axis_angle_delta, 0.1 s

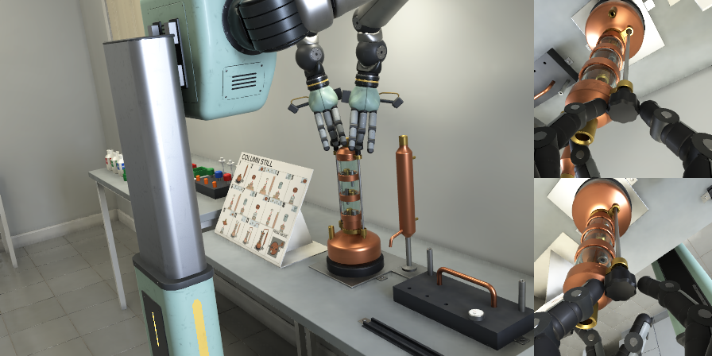R 422 -41 364, -19 10 -98, -61 -79 4, 29, tips 0 -26 145, 23 93 137, 0 21 146, -23 94 136. L 422 53 364, 14 -16 -98, 63 78 -4, 28, tips 0 24 145, 23 -90 139, 0 -22 146, -23 -91 139. Base. Camera -519 -1119 674, 50 83 -26, 83 -54 -11

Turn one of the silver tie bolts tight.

right position: 0.0 0.0 0.0; rotation: -0.02 0.02 -1.00 1.3; gripper: 1.1; thumb: 0.0 0.9 -0.3; index: 0.0 0.5 -0.4; middle: 0.0 -1.4 -0.5; ring: 0.0 0.3 -0.3
left position: 0.0 0.0 0.0; rotation: 0.22 0.03 -0.98 1.3; gripper: 1.0; thumb: 0.0 -1.2 -0.4; index: 0.0 -0.5 -0.4; middle: 0.0 1.7 -0.6; ring: 0.0 -0.7 -0.5
base: 0.0 0.0 0.0
